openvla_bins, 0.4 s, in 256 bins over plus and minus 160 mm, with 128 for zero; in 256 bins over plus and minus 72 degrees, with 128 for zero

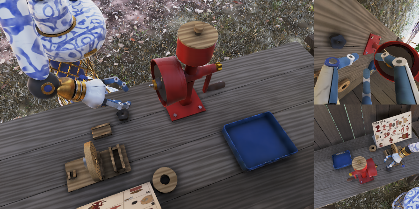R -116 -22 728, 70 12 70, 67 -43 -60, 45, tips 0 -31 147, 26 16 146, -26 15 147. Base. Camera 734, -1 -54 -84

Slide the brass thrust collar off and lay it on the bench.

142 119 117 139 152 116 82 128 128 128 128 128 128 128 128 128 128 128 128
